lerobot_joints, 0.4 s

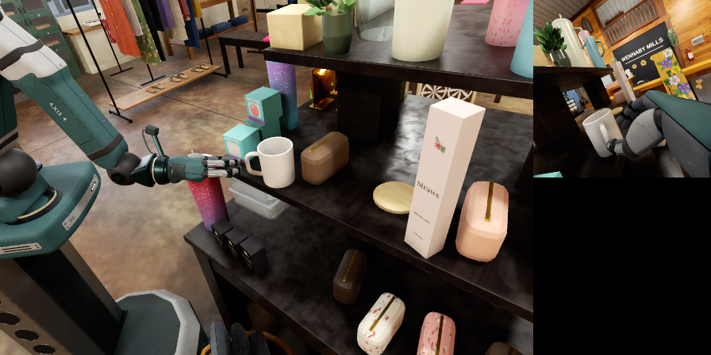R joints 6 19 144 -65 68, 580 -20 78, 82 47 -32, 55 -81 21, 32, tips 15 23 125, 21 70 125, 4 71 125. Torso joints 602. Camera 687 -625 474, -4 80 -60, 99 -5 -13
{"j1.pos": 6.3, "j2.pos": 18.7, "j3.pos": 143.6, "j4.pos": -64.9, "j5.pos": 68.4, "grip.pos": 33, "thumb_x.pos": 15.3, "thumb_y.pos": 23.4, "thumb_z.pos": 124.6, "index_x.pos": 20.6, "index_y.pos": 69.7, "index_z.pos": 125.2, "middle_x.pos": 4.2, "middle_y.pos": 70.5, "middle_z.pos": 125.1, "t1.pos": 601.8}

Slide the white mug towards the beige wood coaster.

{"j1.pos": 6.1, "j2.pos": 28.1, "j3.pos": 142.0, "j4.pos": -77.7, "j5.pos": 83.2, "grip.pos": 33, "thumb_x.pos": 15.6, "thumb_y.pos": 23.4, "thumb_z.pos": 124.5, "index_x.pos": 20.6, "index_y.pos": 69.9, "index_z.pos": 125.3, "middle_x.pos": 4.3, "middle_y.pos": 70.7, "middle_z.pos": 125.2, "t1.pos": 601.8}
